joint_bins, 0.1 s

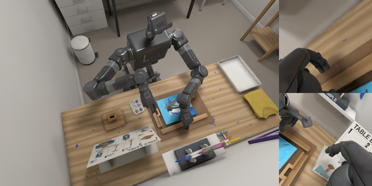R joints 109 55 -71 128 -106 95 -107, 450 -185 221, 3 5 -100, 100 -3 3, 96, tips 15 -12 123, 23 106 124, 6 106 125, -10 40 66, -22 39 60. L joints 82 10 -65 79 37 -86 54, 628 -11 70, 0 0 -100, -100 8 0, 43, tips 15 -18 124, 24 -76 125, 6 -76 125, -10 -40 66, -21 -39 60. Torso joints 183. Base. Camera 754 -391 1145, -39 17 -90, 41 91 -1

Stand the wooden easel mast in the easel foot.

128 128 128 128 128 128 128 255 128 128 128 128 128 128 128 128 128 128 128 128 128 128 128 126 128 127 126 126 131 128 116 128 128 128 128 128 128 128 128 128 128 128 128 128 128 128 128 128 128 128
